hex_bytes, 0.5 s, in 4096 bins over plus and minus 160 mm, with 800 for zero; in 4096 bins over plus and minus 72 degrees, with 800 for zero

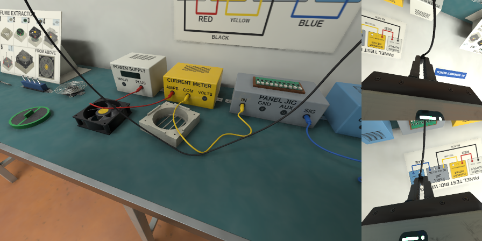R 324 -59 285, 20 45 87, -97 0 22, 10. L -250 -60 357, 20 33 92, -98 0 21, 11. Base. Head 6 39. Camera 318, 0 63 78, 100 0 0

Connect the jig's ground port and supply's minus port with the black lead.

C449E1B128489F383FFFFBD48CDCC58529E0831FFF800800800800800
